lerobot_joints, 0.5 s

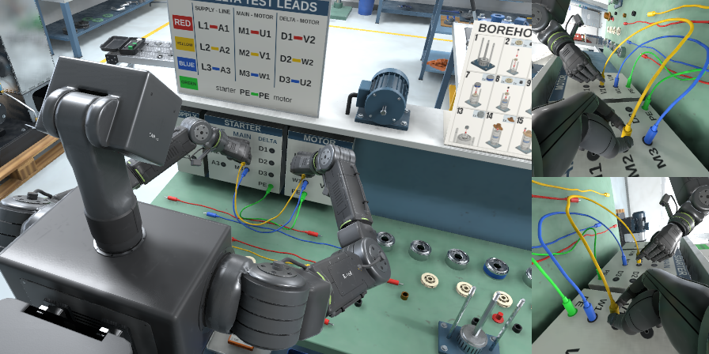R joints 55 24 -41 71 71 -58 -84, 684 -112 166, 64 2 -76, -4 100 0, 2, tips 13 29 104, 13 49 106, 6 38 54, -8 36 48, -18 35 43. L joints 54 19 -41 72 62 -59 -75, 682 74 166, 62 1 -78, -2 100 0, 2, tips 13 -29 104, 14 -49 106, 6 -38 54, -8 -36 48, -18 -35 43. Torso joints 802. Base. Camera -260 -311 889, 75 25 -61, 33 -94 2
{"right_j1.pos": 54.5, "right_j2.pos": 24.2, "right_j3.pos": -40.7, "right_j4.pos": 70.7, "right_j5.pos": 70.9, "right_j6.pos": -58.0, "right_j7.pos": -83.7, "right_grip.pos": 2, "right_thumb_x.pos": 13.1, "right_thumb_y.pos": 28.8, "right_thumb_z.pos": 104.3, "right_index_x.pos": 13.1, "right_index_y.pos": 49.0, "right_index_z.pos": 106.0, "right_middle_x.pos": 5.8, "right_middle_y.pos": 37.6, "right_middle_z.pos": 53.7, "right_ring_x.pos": -8.2, "right_ring_y.pos": 35.9, "right_ring_z.pos": 47.8, "right_little_x.pos": -18.4, "right_little_y.pos": 35.1, "right_little_z.pos": 43.4, "left_j1.pos": 54.3, "left_j2.pos": 19.4, "left_j3.pos": -40.7, "left_j4.pos": 71.8, "left_j5.pos": 62.5, "left_j6.pos": -58.5, "left_j7.pos": -74.8, "left_grip.pos": 2, "left_thumb_x.pos": 13.4, "left_thumb_y.pos": -28.7, "left_thumb_z.pos": 104.1, "left_index_x.pos": 13.8, "left_index_y.pos": -48.9, "left_index_z.pos": 105.6, "left_middle_x.pos": 5.6, "left_middle_y.pos": -37.6, "left_middle_z.pos": 53.6, "left_ring_x.pos": -8.2, "left_ring_y.pos": -36.1, "left_ring_z.pos": 47.7, "left_little_x.pos": -18.3, "left_little_y.pos": -35.1, "left_little_z.pos": 43.5, "t1.pos": 802.0, "forward.pos": 0.0, "left.pos": 0.0, "turn_left.pos": 0.0}

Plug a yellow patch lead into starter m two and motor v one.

{"right_j1.pos": 54.7, "right_j2.pos": 24.0, "right_j3.pos": -40.7, "right_j4.pos": 70.1, "right_j5.pos": 71.0, "right_j6.pos": -57.8, "right_j7.pos": -84.1, "right_grip.pos": 0, "right_thumb_x.pos": 13.2, "right_thumb_y.pos": 46.8, "right_thumb_z.pos": 97.3, "right_index_x.pos": 16.1, "right_index_y.pos": 30.0, "right_index_z.pos": 98.0, "right_middle_x.pos": 5.8, "right_middle_y.pos": 37.6, "right_middle_z.pos": 53.0, "right_ring_x.pos": -8.2, "right_ring_y.pos": 36.0, "right_ring_z.pos": 47.6, "right_little_x.pos": -18.3, "right_little_y.pos": 35.0, "right_little_z.pos": 42.6, "left_j1.pos": 54.5, "left_j2.pos": 19.2, "left_j3.pos": -40.7, "left_j4.pos": 71.1, "left_j5.pos": 62.6, "left_j6.pos": -58.3, "left_j7.pos": -75.3, "left_grip.pos": 0, "left_thumb_x.pos": 12.9, "left_thumb_y.pos": -46.8, "left_thumb_z.pos": 98.1, "left_index_x.pos": 16.1, "left_index_y.pos": -30.6, "left_index_z.pos": 98.4, "left_middle_x.pos": 5.6, "left_middle_y.pos": -37.5, "left_middle_z.pos": 53.5, "left_ring_x.pos": -8.2, "left_ring_y.pos": -36.3, "left_ring_z.pos": 48.0, "left_little_x.pos": -18.0, "left_little_y.pos": -35.2, "left_little_z.pos": 43.6, "t1.pos": 802.0, "forward.pos": 0.1, "left.pos": 0.0, "turn_left.pos": 0.0}
